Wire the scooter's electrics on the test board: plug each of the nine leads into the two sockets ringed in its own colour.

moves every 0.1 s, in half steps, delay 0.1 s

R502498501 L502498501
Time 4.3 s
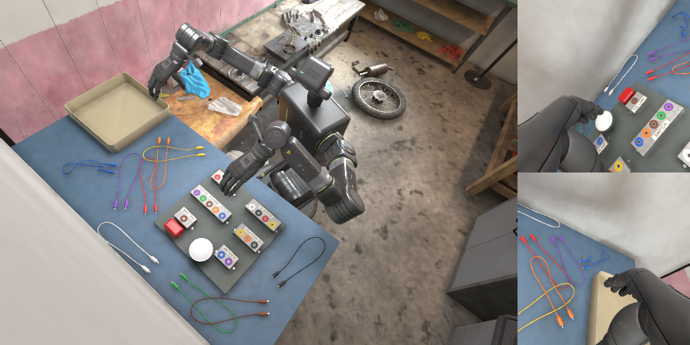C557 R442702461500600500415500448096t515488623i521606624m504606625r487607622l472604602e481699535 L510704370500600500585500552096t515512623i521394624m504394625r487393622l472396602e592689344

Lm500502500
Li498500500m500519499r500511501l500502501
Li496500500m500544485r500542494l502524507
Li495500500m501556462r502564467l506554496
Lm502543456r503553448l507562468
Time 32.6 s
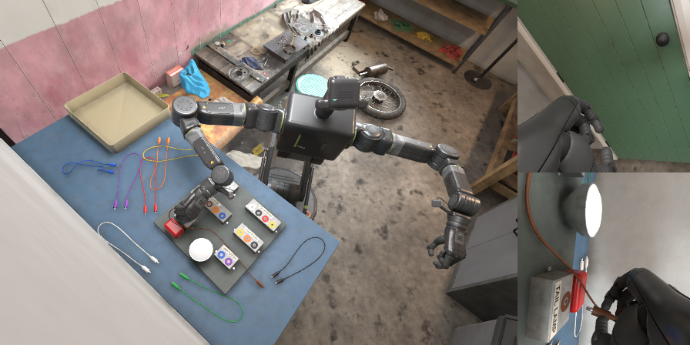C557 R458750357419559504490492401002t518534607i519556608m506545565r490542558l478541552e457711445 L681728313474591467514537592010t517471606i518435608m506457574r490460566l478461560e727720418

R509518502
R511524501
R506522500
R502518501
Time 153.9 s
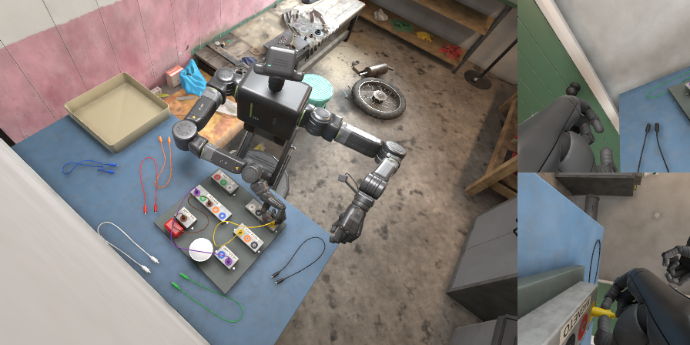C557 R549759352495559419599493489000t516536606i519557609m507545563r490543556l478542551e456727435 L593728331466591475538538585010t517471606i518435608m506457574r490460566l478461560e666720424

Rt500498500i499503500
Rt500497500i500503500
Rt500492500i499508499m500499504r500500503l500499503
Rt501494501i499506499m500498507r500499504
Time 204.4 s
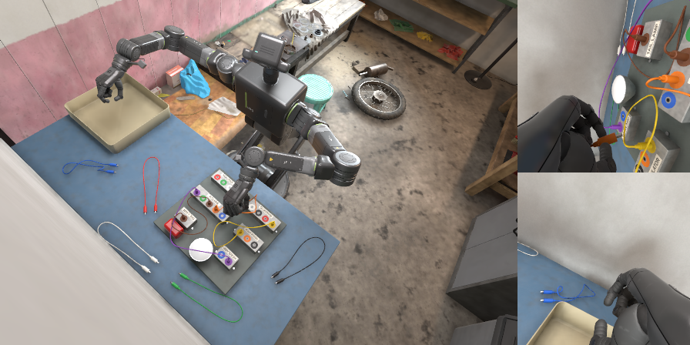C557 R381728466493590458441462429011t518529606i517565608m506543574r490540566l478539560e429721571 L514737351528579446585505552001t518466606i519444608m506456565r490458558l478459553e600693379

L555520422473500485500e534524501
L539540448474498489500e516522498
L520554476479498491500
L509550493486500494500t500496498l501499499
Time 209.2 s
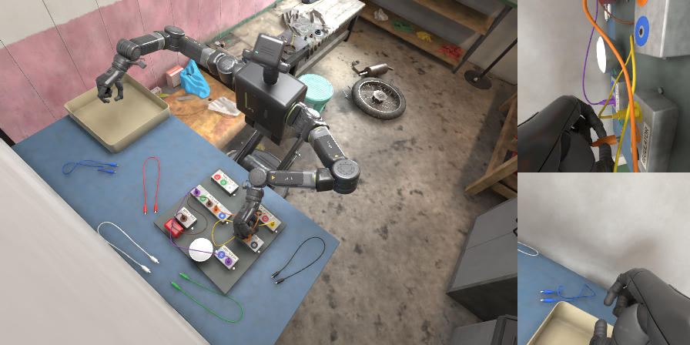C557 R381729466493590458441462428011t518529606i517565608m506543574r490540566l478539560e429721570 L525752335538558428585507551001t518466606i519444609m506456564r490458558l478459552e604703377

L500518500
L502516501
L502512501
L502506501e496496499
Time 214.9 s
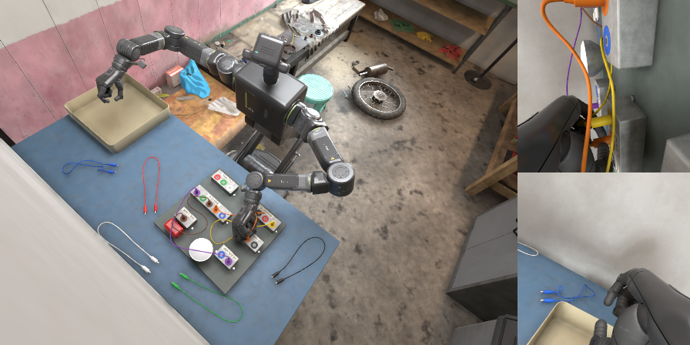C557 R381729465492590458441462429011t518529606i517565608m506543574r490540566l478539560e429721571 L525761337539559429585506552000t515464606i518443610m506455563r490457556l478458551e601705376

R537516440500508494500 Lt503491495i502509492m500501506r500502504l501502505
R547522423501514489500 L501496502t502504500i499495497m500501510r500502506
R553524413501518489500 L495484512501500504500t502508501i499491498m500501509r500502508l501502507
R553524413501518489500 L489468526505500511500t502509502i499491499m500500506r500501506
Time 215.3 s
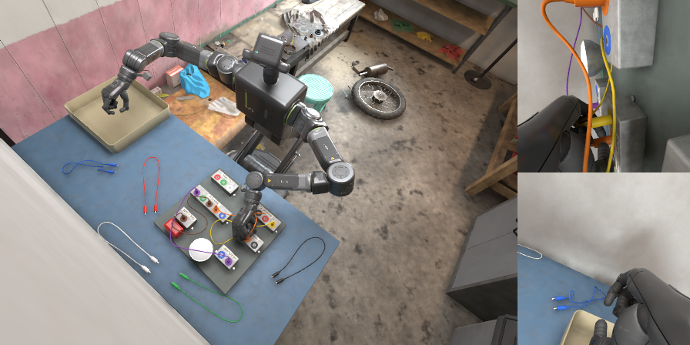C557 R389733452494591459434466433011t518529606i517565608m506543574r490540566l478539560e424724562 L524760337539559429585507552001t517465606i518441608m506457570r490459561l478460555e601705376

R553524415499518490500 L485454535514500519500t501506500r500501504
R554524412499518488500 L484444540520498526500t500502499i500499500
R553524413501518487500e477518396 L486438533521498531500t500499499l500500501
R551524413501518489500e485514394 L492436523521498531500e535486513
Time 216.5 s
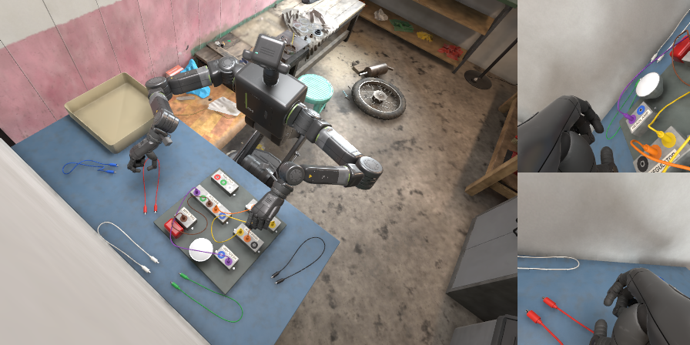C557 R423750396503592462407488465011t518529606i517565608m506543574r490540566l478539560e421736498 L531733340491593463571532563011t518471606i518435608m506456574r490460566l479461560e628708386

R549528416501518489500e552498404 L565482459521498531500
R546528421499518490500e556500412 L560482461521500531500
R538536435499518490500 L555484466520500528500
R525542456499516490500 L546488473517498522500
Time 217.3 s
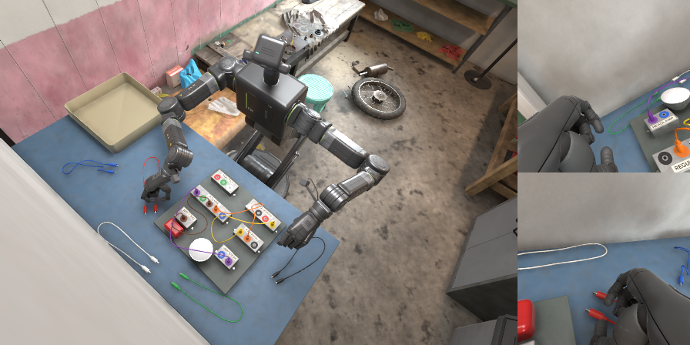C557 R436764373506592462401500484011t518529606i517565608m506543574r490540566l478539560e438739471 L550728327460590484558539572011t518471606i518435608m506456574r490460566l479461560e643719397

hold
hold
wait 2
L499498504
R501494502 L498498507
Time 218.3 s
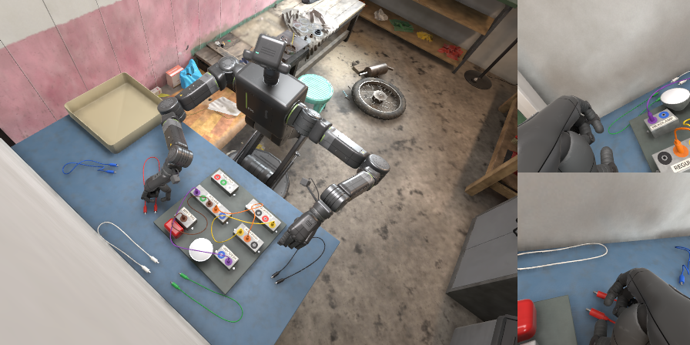C557 R436764373506592462401500484011t518529606i517565608m506543574r490540566l478539560e439739471 L550728328460590484558538572011t518471606i518435608m506456574r490460566l479461560e643719398

Re490466501
Re485446504 L499496502
Re487438504
Re490436503
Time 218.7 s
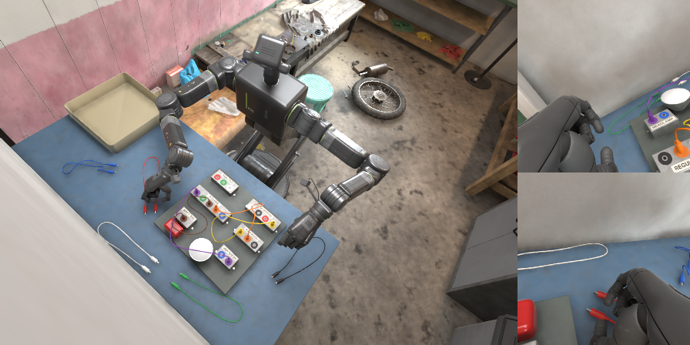C557 R436764373506592461401500484011t518529606i517565608m506543574r490540566l478539560e437733471 L550728327460590484558539572011t518471606i518435608m506456574r490460566l479461560e643719398

Re496434499
Re499434498
Re505434496
Re509438495
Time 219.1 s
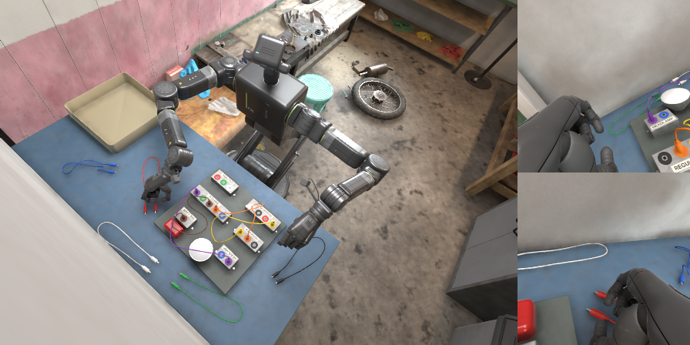C557 R436764373506592461401500484011t518529606i517565608m506543574r490540566l478539560e435719472 L550728327460590484558538572011t518471606i518435608m506456574r490460566l479461560e643719398

Re515436494 L499496504
Re520438490
R501496502e526438489
Re530442488
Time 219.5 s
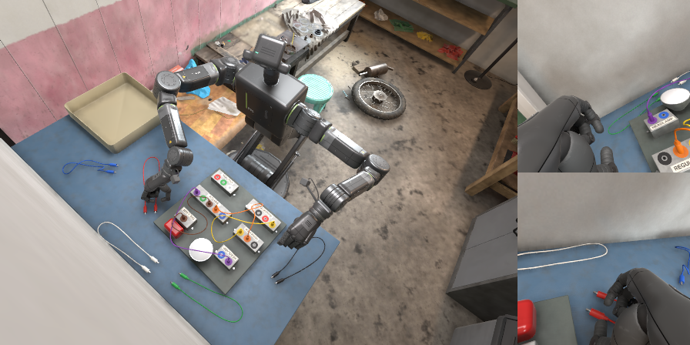C557 R436764373506592461401500484011t518529606i517565608m506543574r490540566l478539560e437706471 L550728328460590484558538572011t518471606i518435608m506456574r490460566l479461560e643719398

Re536442486
Re542444486 Le500498500
Re534458488
hold
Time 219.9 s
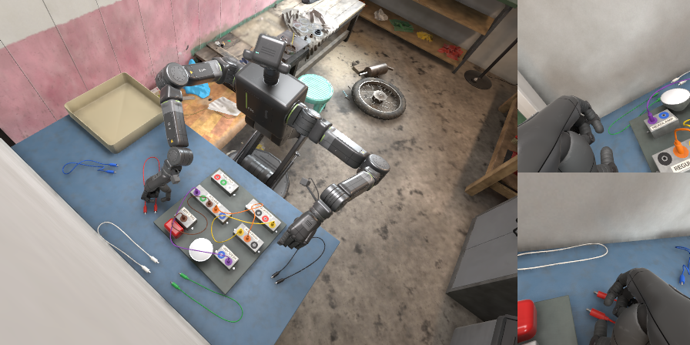C557 R436764373506592461401500484011t518529606i517565608m506543574r490540566l478539560e444693469 L550728328460590484558539572011t518471606i518435608m506456574r490460566l479461560e643719398

hold
hold
hold
R489514497500506500500e495524491
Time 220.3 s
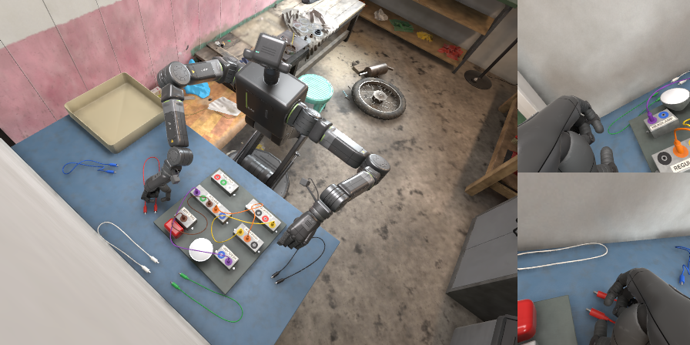C557 R436764373506592462401500484011t518529606i517565608m506543574r490540566l478539560e446691469 L550728328460590484558538572011t518471606i518435608m506456574r490460566l479461560e643718398

R477530492500510500500e493546483
R482544495500508500500e488554487
R491534498e484548496 L499494502500500500500
R499530504e487538499
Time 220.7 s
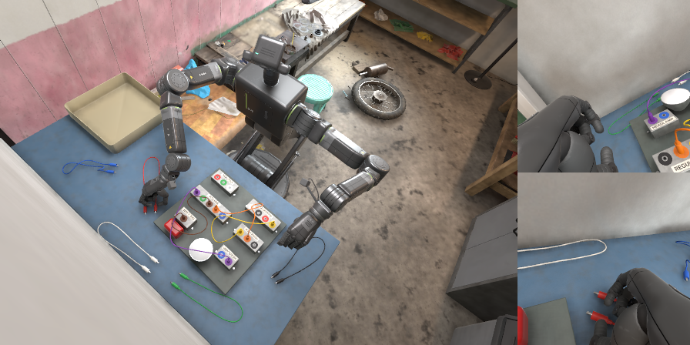C557 R433770371504592461401500488011t518529606i517565608m506543574r490540566l478539560e445698467 L550728327460590484558538572011t518471606i518435608m506456574r490460566l479461560e643719397

R501522504e493528498
R503510503e495520497
R503506503e496516499
R503506503e496516499
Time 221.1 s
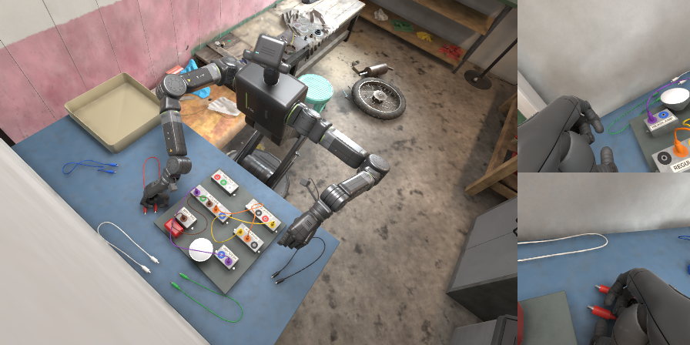C557 R433775371504592461401500489011t518529606i517565608m506543574r490540566l478539560e442704467 L550728328460590484558538572011t518471606i518435608m506456574r490460566l479461560e643719398

R503504503e496516499
R503504503e496518499
R502504501e498518499
R501502502
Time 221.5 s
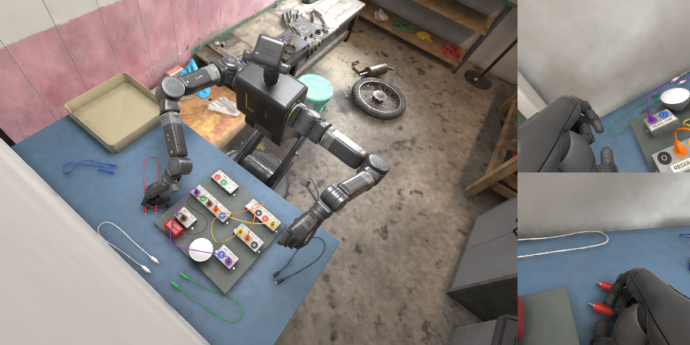C557 R434776371504592461401500489011t518529606i517565608m506543574r490540566l478539560e441707467 L550728328460590484558538572011t518471606i518435608m506456574r490460566l479461560e643719397

hold
hold
hold
hold
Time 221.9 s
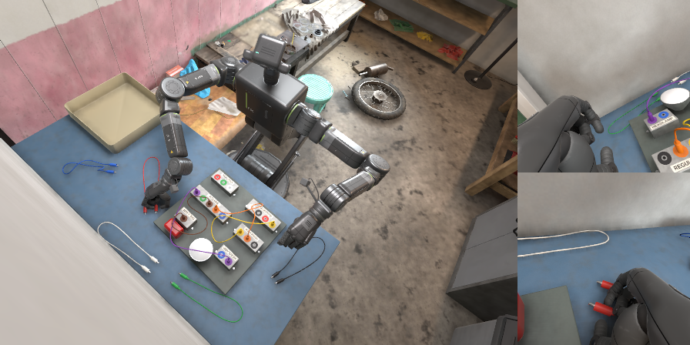C557 R434776371504592461401500489011t518529606i517565608m506543574r490540566l478539560e441708467 L550728328460590484558538572011t518471606i518435608m506456574r490460566l479461560e643719398

hold
Rt500505500i501495500
hold
Ri501495500
Ri500495500
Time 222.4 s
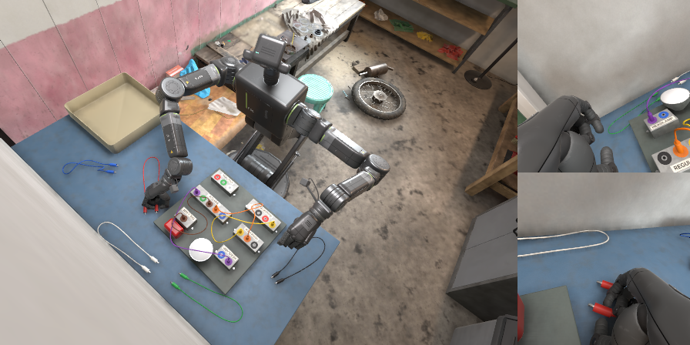C557 R434776371504592461401500489006t518532606i518562608m506543574r490540566l478539560e441708467 L550728328460590484558538572011t518471606i518435608m506456574r490460566l479461560e643719398

Rt500501500i500495500
Rt500501500i500495500
Rt500499499i500499499
Rt501502498i501497497m500500498r500501499l501501499
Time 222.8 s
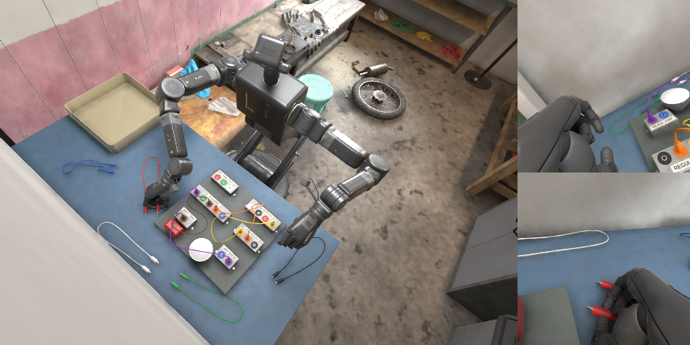C557 R434776371504592461401500489002t518533607i518558609m506543574r490540566l478539560e441708467 L550728328460590484558538572011t518471606i518435608m506456574r490460566l479461560e643719398

Rt500506497i501494496m500500497r500500497l501500497
Rt500507497m500500497
Rt500507497i501493497m500500497r500500497l501500497
Rt501507497m500500497r500500497l501500497
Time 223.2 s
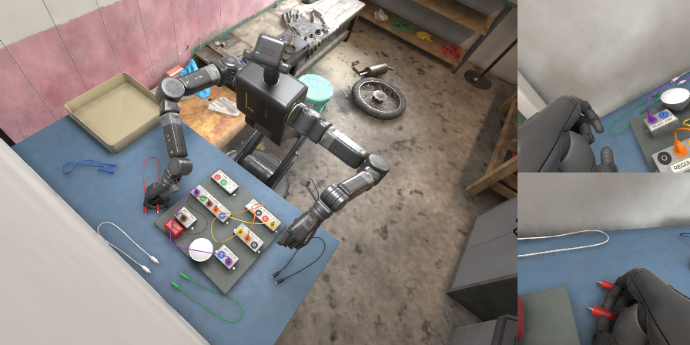C557 R434777371504592461401500489001t517534606i519556607m506543571r490540564l479539557e441708467 L550728328460590484558538572011t518471606i518435608m506456574r490460566l479461560e643719398

Ri501493497m500500497
Rt501507497m500500497r500500497l500500498
R499494502m500500497r500501497l500500498
R499488502
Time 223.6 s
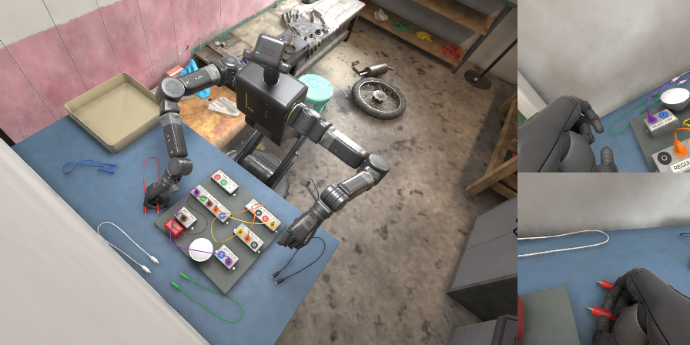C557 R434776371504592461401500489000t518534606i519556608m506543568r490540560l479539554e441708467 L550728328460590484558538572011t518471606i518435608m506456574r490460566l479461560e643719398

R499478504501498502500m500500497r500501498l500501498
R501468504501496504500
R501460502500490508500
R501454502500482515500m500501498r499501499l500501499
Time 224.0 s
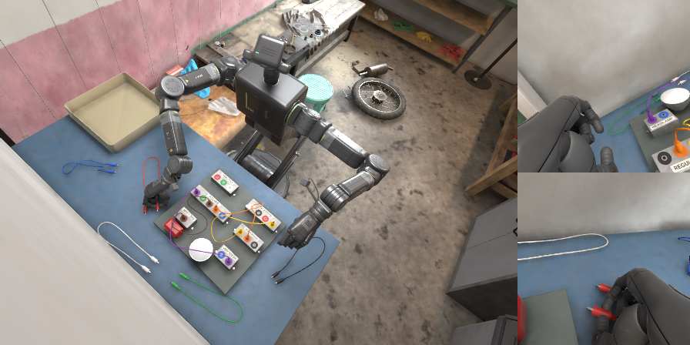C557 R434774372504592462401499488000t518534606i519556608m506544565r490541558l479540552e441707468 L550728328460590484558538572011t518471606i518435608m506456574r490460566l479461560e643719398

R503452503502474520500
R503450503502472522500
R505450503503470524500r500501499l500501499e490482517
R507450504503470524500
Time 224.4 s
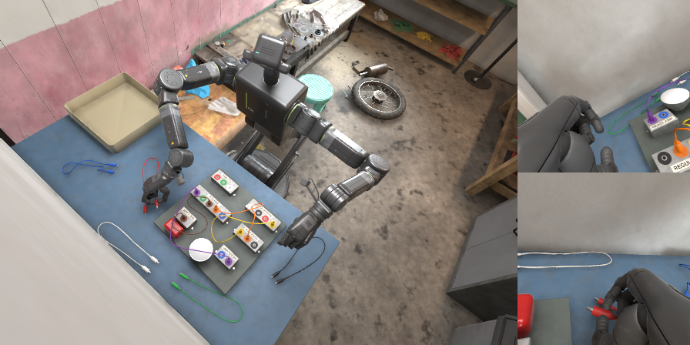C557 R434763372497593463405486471001t518534606i519556608m506545563r490541557l478541551e439701471 L550728328460590484558538572011t518471606i518435608m506456574r490460566l479461560e643719398

R508450506503470524500
R512448507501470525500
R515452510501470525500
R518452512503470524500
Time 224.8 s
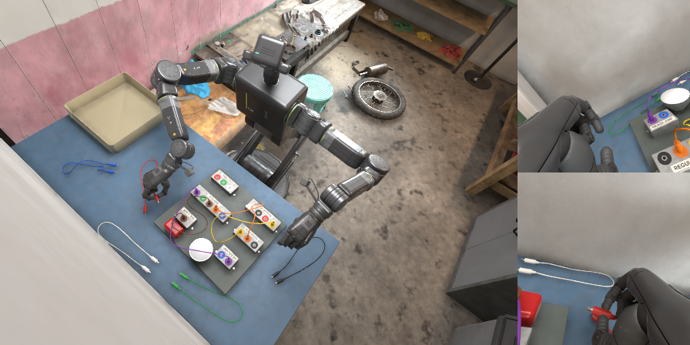C557 R436753372489592463418470451001t518534606i519556608m506545563r490542556l478542551e437696476 L550728328460590484558538572011t518471606i518435608m506456574r490460566l479461560e643719397

R518452512503470524500
R520454511502472522500e500468523
R525460514502470522500e502470520
R528464517503470524500e500472523
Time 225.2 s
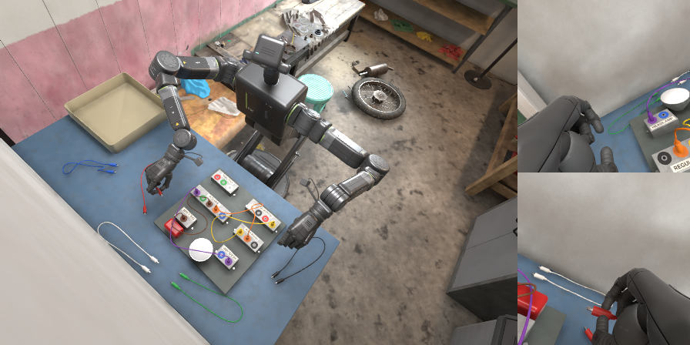C557 R439743374481590461437458434001t518534606i519556608m506545563r490542556l478542551e436689481 L550728328460590484558538572011t518471606i518435608m506456574r490460566l479461560e643719397

R530470519503470524500e500474523
R537474521503470524500
R539480522503470524500
R542484524503470524500
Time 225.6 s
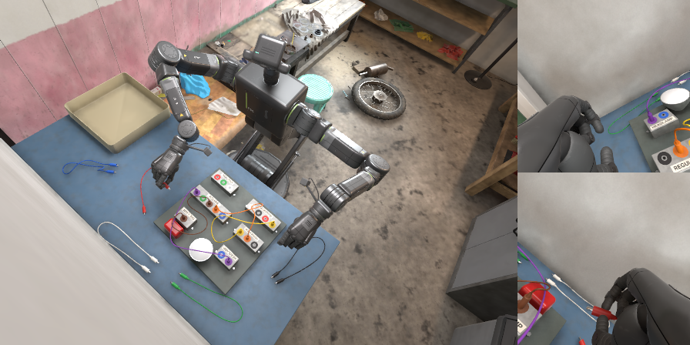C557 R446737377474586457462450422001t518534606i519556608m506545563r490542556l478542551e436683487 L550728328460590484558538572011t518471606i518435608m506456574r490460566l479461560e643719397

R542488526500470523500
R542490526500472523500e500486516
R544492525503470524500e504482515
R546492524503470524500e506482513
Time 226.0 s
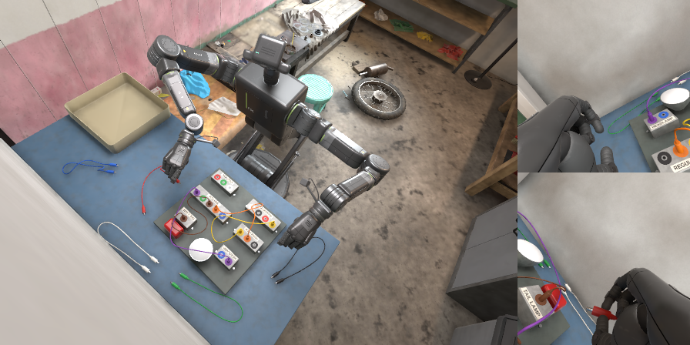C557 R453735381469582452486446417001t518534606i519556608m506545563r490542556l478542551e435681491 L550728328460590484558538572011t518471606i518435608m506456574r490460566l479461560e643719397

R544496525503470524500
R544496525503470524500
R542498526503470524500
R544498525503470524500
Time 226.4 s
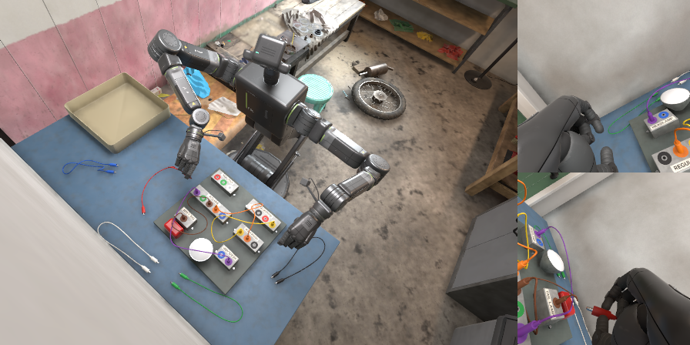C557 R464733387465576446518448416001t518534606i519556608m506545563r490542556l478542551e436678494 L550728328460590484558538572011t518471606i518435608m506456574r490460566l479461560e643719397

R544500525502470522500
R544502525502470522500e508484508
R542504526503472524500e512482505
R542506526503472524500e511484503
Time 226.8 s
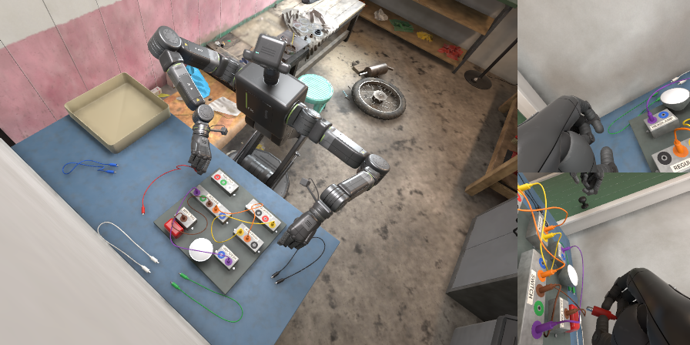C557 R474734391465571439544455422001t518534606i519556608m506545563r490542556l478542551e436675497 L550728328460590484558538572011t518471606i518435608m506456574r490460566l479461560e643719397

R542508526503470524500e507490502
R540510524503468524500e507490502
R537516523503470524500e505494496
R533522520503470524500
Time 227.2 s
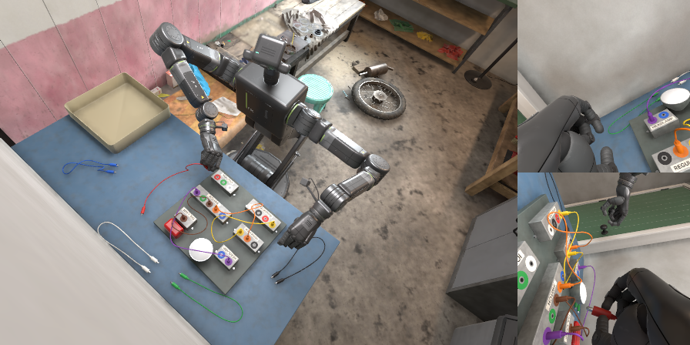C557 R483735396466566432567467434001t518534606i519556608m506545563r490542556l478542551e438672498 L550728328460590484558538572011t518471606i518435608m506456574r490460566l479461560e643719397

R528528517503470524500
R521534515502470522500
R513536511502474520500
R507536509503476520500
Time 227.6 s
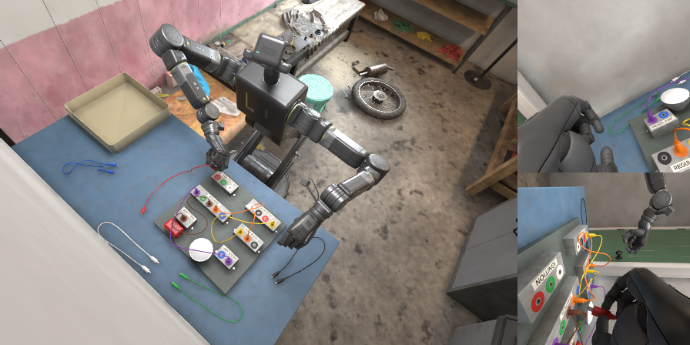C557 R489741399471561426585481451001t518534606i519556608m506545563r490542556l478542551e438674496 L550728328460590484558538572011t518471606i518435608m506456574r490460566l479461560e643718397

R504530507502482516500
R504522505501488510500
R503514503
R501506502501498502500
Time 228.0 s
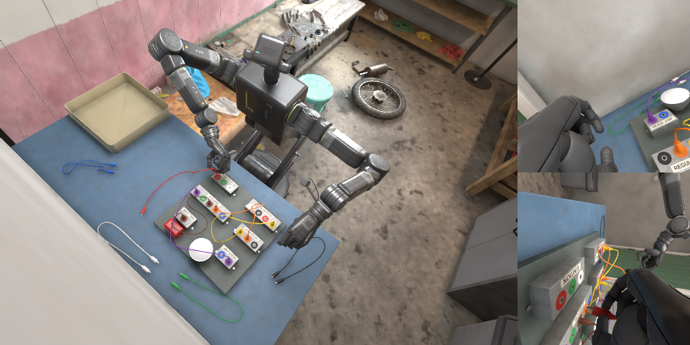C557 R490748400474559423592492463001t518534606i519556608m506545563r490542556l478542551e436677494 L550728328460590484558538572011t518471606i518435608m506456574r490460566l479461560e643718397

hold
hold
hold
R501512504
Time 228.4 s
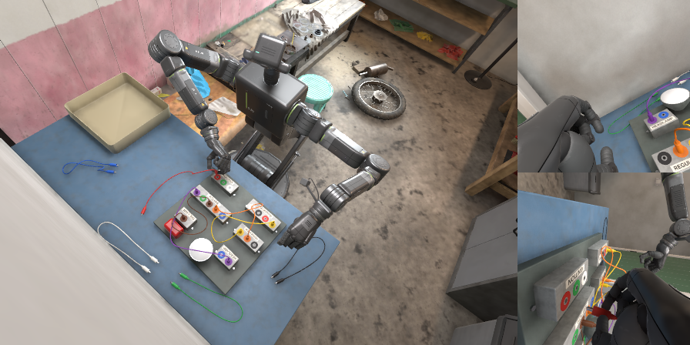C557 R490749400474559423593493464001t518534606i519556608m506545563r490542556l478542551e436677493 L550728328460590484558538572011t518471606i518435608m506456574r490460566l479461560e643718397

R501526504
R501530504
R501522504
R501516504
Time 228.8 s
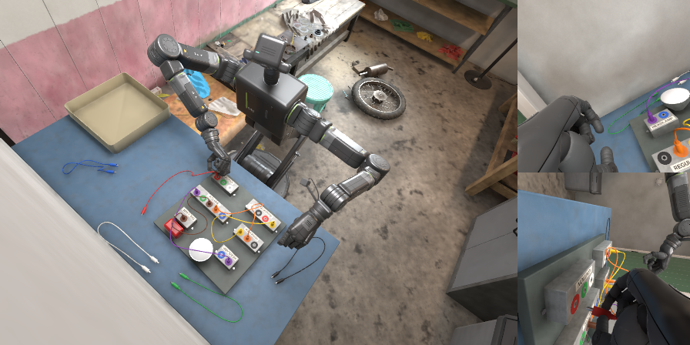C557 R490753400474559423593493463001t518534606i519556608m506545563r490542556l478542551e435681491 L550728328460590484558538572011t518471606i518435608m506456574r490460566l479461560e643718397

R499510502
R499506502
R499504504
R502502508e503498497
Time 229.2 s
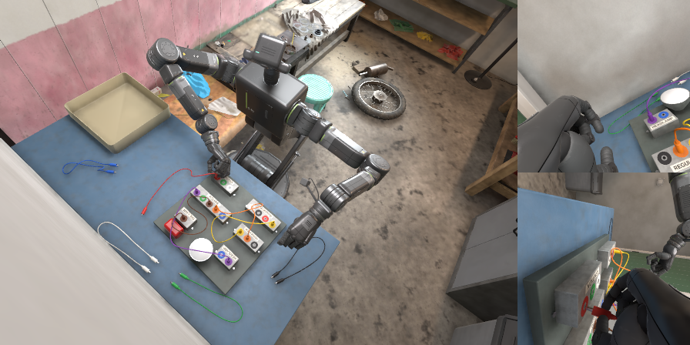C557 R490757400474559423593493463001t518534606i519556608m506545563r490542556l478542551e434684490 L550728328460590484558538572011t518471606i518435608m506456574r490460566l479461560e643718397

R503502512e502496499
R504500515e501498502
R504500515e499500502
R502500508
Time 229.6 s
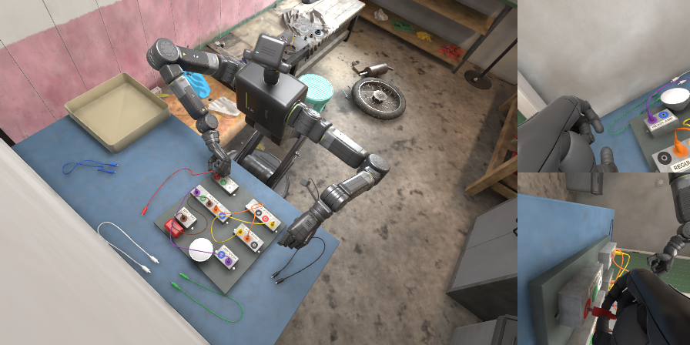C557 R491757402474559423593493463001t517535606i519556608m506545563r490542556l478542551e434683490 L550728328460590484558538572011t518471606i518435608m506456574r490460566l479461560e643719397

hold
hold
hold
R498500501t503514492i503487492m500500501r500500501l501500501
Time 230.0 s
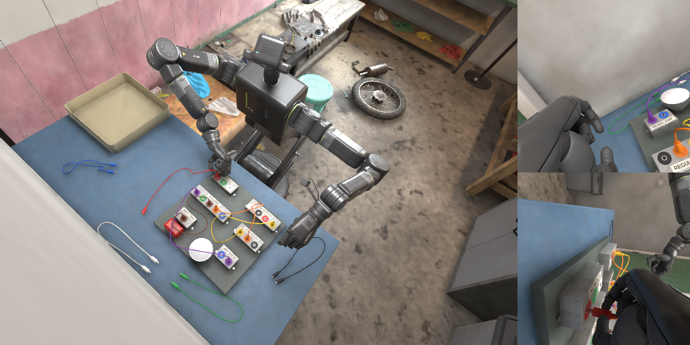C557 R491758402474559423593493463001t517535606i519556608m506545563r490542556l478542551e434683490 L550728328460590484558538572011t518471606i518435608m506456574r490460566l479461560e643719397

R498502501t504523485i505479485m500500502
R500506500t505527481i506476481m500500501
R501510502i506475480r500501499
R501514504t505527481m500501499
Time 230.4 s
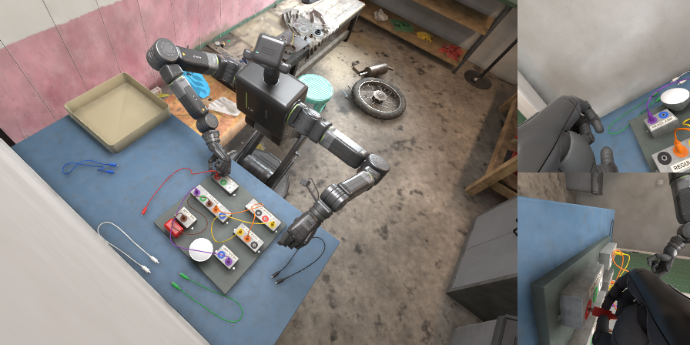C557 R491758402474558423593493463000t517535606i518556608m506544564r490542557l479542551e434684490 L550728328460590484558538572011t518471606i518435608m506456574r490460566l479461560e643719397

R502516506l500500499
R502520506
R502524506
R501524504
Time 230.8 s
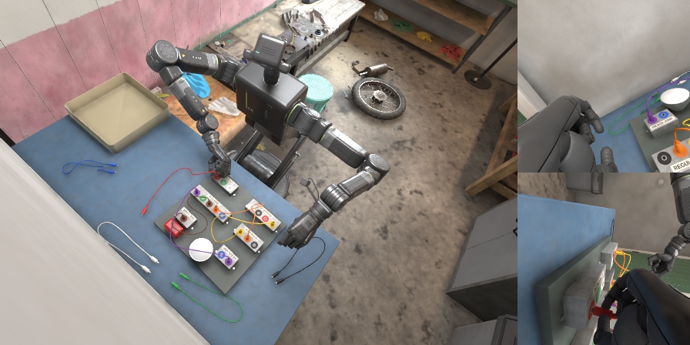C557 R491759402474558423593493463000t517536606i518557608m506545563r490543556l478542551e433686489 L550728328460590484558538572011t518471606i518435608m506456574r490460566l479461560e643719397

R501526504
hold
hold
R501514502e502502493
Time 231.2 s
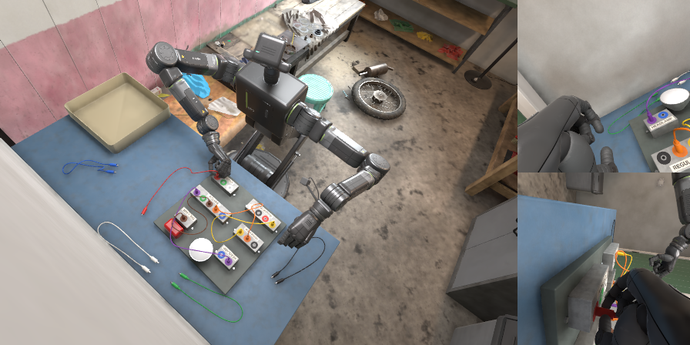C557 R491760402474557422593493463000t515536605i518557608m506545563r490543556l478542551e432687489 L550728328460590484558538572011t518471606i518435608m506456574r490460566l479461560e643719397

R501508502e501496498
R501500502e504494499
R501494504e504492501
R501494504e502494501
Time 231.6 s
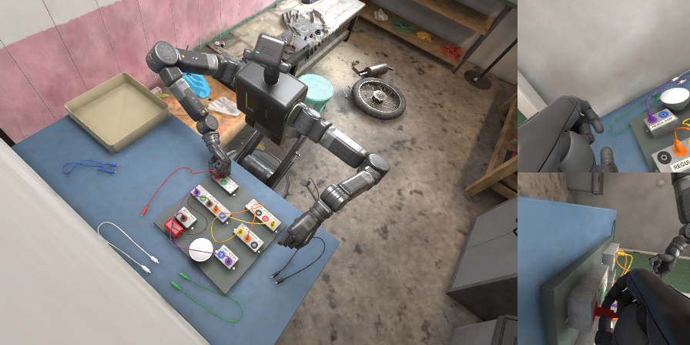C557 R491760402474559423593493463000t515536605i518557608m506545563r490543556l478542551e433686489 L550728328460590484558538572011t518471606i518435608m506456574r490460566l479461560e643719397

Re502496499
R501496504
Rt505524483i506476481m500500499
Rt503520487i504480486
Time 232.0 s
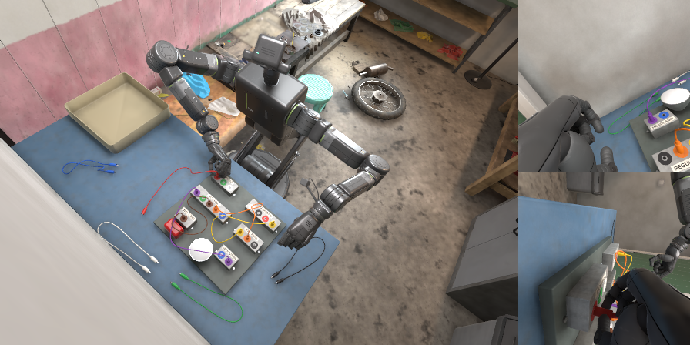C557 R491760402474559423593493463000t516536606i518557609m506545563r490543556l478542551e433685489 L550728327460590484558538572011t518471606i518435608m506456574r490460566l479461560e643719397

Rt501507496i501492496m500499500
Rt500499500i500501500m500500501
Rt500499500
Rt500498500i500502500
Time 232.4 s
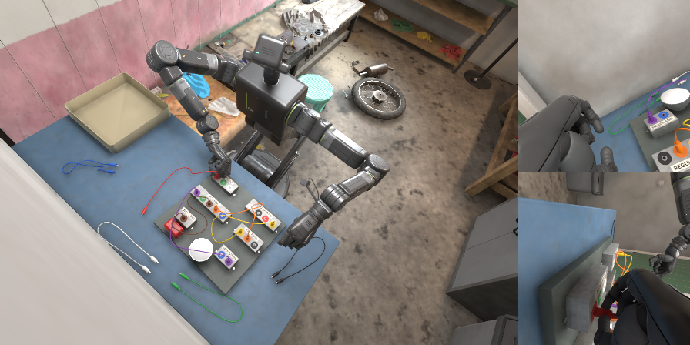C557 R491760402474559423593493464001t516535606i518557609m506545563r490543556l478542551e433685489 L550728328460590484558538572011t518471606i518435608m506456574r490460566l479461560e643719397

Rt500498500i500502500
Rt500494500i499506499m500500501r500499501l500499501
Rt501493501i499508499m500499505r500500503
Rt501496500i499505499m500498508r500499504l500499504
Rm500498508r500500505l500499503
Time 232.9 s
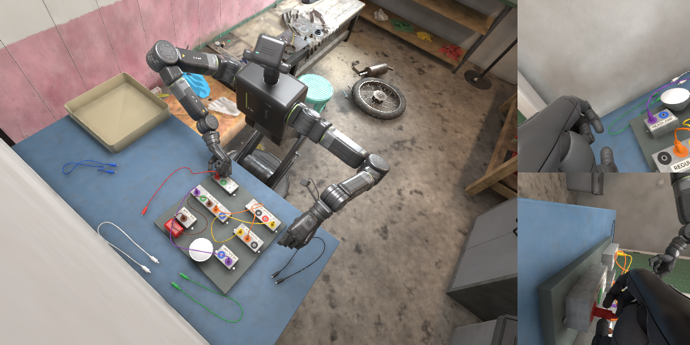C557 R491760402474559423593493463008t516531606i518562609m506545564r490542556l478541551e433685489 L550728328460590484558538572011t518471606i518435608m506456574r490460566l479461560e643719397

Rm500500505r500498505l501499506
Rt501501500m500500503r500500504
R501496504r500500502l501499504
R504484513501496502500r500500502l500500502
